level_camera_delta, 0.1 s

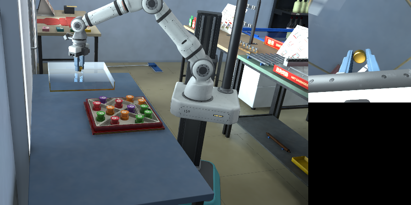R -336 562 1638, 0 100 0, 45 0 89, 27. Base. Camera 1478, 4 40 91, 100 -9 0

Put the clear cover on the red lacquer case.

R541492458500500499490 B500500500
